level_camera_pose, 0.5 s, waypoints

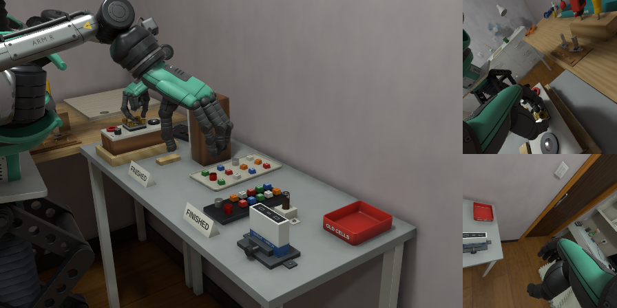R -67 302 766, 1 100 -1, 98 -1 -19, 60, tips 15 9 124, 21 84 125, 4 84 125, -12 85 122, -27 87 109. L -321 527 1614, -1 100 0, 88 1 47, 22, tips 15 -28 124, 24 -66 125, 6 -65 125, -10 -40 58, -22 -40 52. Base. Camera 645, -1 39 92, 100 3 0
R483575442501600499598499481060t500500500i500500500m500500500r500500500l500500500 L420632653499600500588501547022t500500500i500500500m500500500r500500500l500500500 B500500500

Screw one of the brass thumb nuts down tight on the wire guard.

Rt500499500 L420629654499600500576501565024t500501500i500499500m501499500r500499505l501502506
